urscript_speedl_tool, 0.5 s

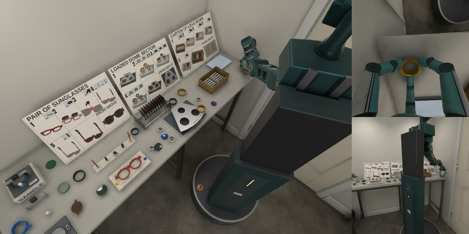R 528 945 1088, 0 100 0, -97 0 -22, 42, tips 0 -28 152, 25 15 152, -26 15 152. Base. Camera 965, 2 82 57, 100 -2 0

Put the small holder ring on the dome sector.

speedl(in_tool([0.038, 0.076, -0.132, 0.00, -0.01, -0.12]), a=5)
rq_move(208)
set_thumb([0.000, 0.000, 0.000])
set_index([0.000, 0.000, 0.000])
set_middle([0.000, 0.000, 0.000])
set_base([0.000, 0.000, 0.000])
